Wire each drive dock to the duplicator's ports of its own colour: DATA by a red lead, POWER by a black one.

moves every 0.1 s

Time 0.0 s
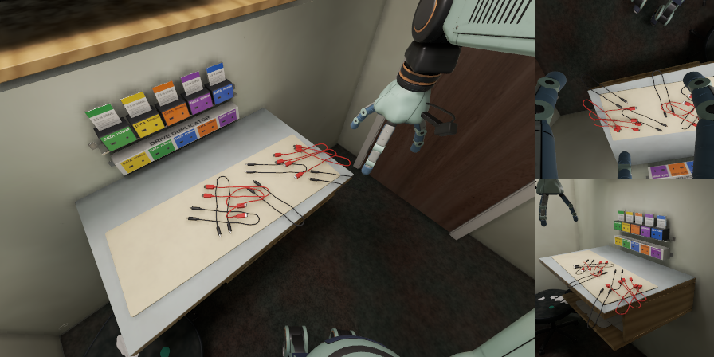C553 R560590340499600500400499508142t500418647i571541647m429541647e551510256 E504553

hold
E505497
E515490
E520486
E517488
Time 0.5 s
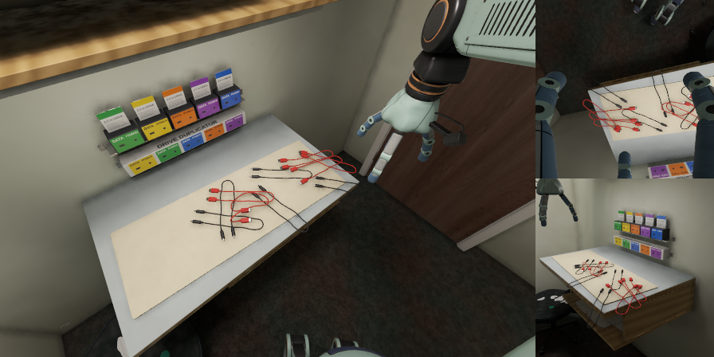C551 R564590337499600500401499512142t500418647i571541647m429541647e552510253 E506551

hold
hold
hold
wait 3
R500499500
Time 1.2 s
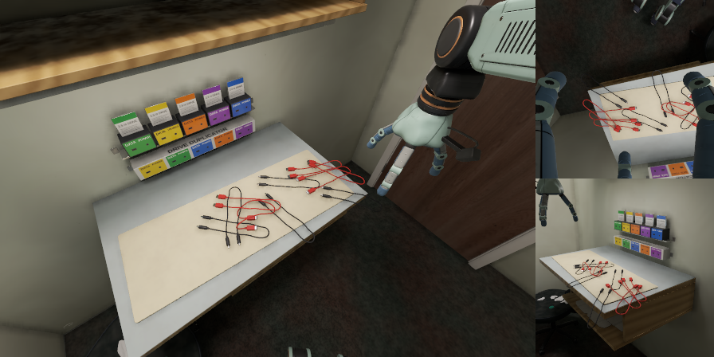C550 R568591334499600500401499515142t500418647i571541647m429541647e553511251 E508550

R500493501e500493500
R500485501e500484500
R500482502501500500500e500478500
R500489502500500500500e500482501
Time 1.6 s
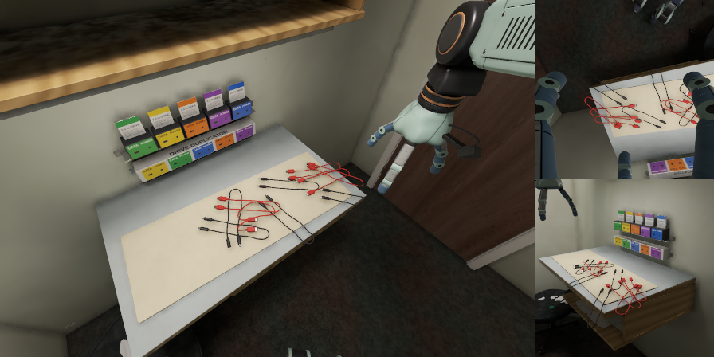C550 R568590335499600501401499515142t500418647i571541647m429541647e553510251 E508550

R500497499499500500500
R500502497
hold
hold
